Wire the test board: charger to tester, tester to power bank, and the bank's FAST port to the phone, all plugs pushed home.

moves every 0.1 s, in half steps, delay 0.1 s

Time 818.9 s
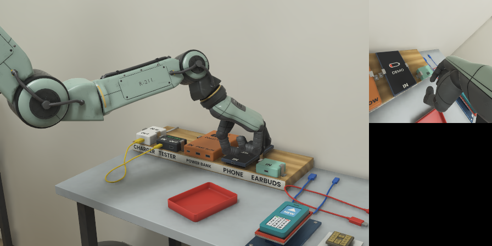C519 R537614523500600506600500492006t522539629i524575630m508552590r487548580e433558475

R567506456500486500500
R559512461500488500500
R552520467501490498500
R540528475501492498500
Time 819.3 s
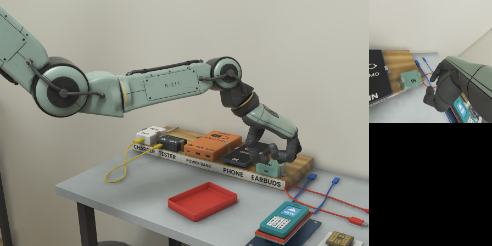C519 R551616514499600505600501503006t522539629i524575630m508552590r487548580e444551472

R526532484
R514534493501498498500
R505532498
R500524500
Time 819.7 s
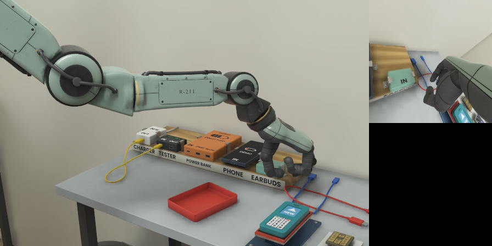C519 R556624511500600506600500506006t522539629i524575630m508552590r487548580e448547471

R500516500500500500500
hold
R500502500
hold
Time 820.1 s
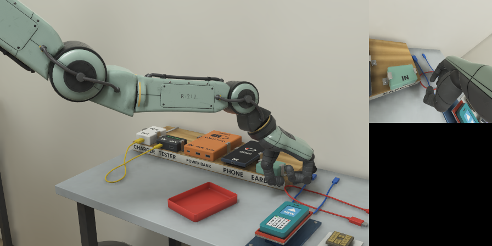C519 R557627511500600506600500506006t522539629i524575630m508552590r487548580e449546472

hold
R499510504499506497500
R498518506498510493500
R496520505500510496500
R496518505501506498500
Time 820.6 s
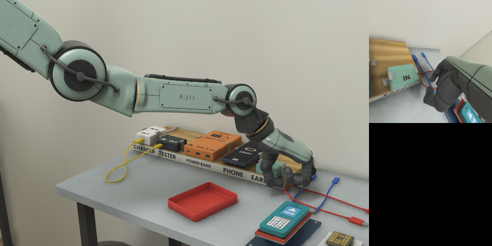C519 R556629511503600505600497502006t522539629i524575630m508552590r487548580e449546473

R499514502
R500512500
R503508499
R500504500
